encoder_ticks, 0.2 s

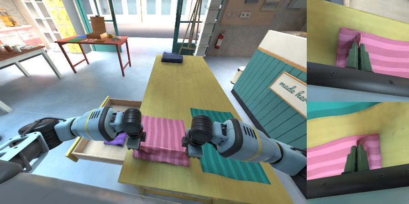R joints 81 35 -79 116 65 -95 -13, 394 -125 848, 0 0 -100, -100 -2 0, 3. L joints 80 35 -77 118 64 -96 -10, 389 124 849, 0 -1 -100, 100 3 0, 3. Torso joints 449. Base. Head 9 43. Camera 171 12 1368, 72 11 -68, 15 -99 0
2974,2448,1151,3372,2787,971,1896,3,2953,2447,1172,3385,2777,959,1929,3,449,0,0,2048,2145,2536

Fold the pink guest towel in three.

2966,2440,1145,3334,2773,991,1870,5,2945,2439,1165,3346,2760,980,1902,5,449,0,0,2048,2145,2536
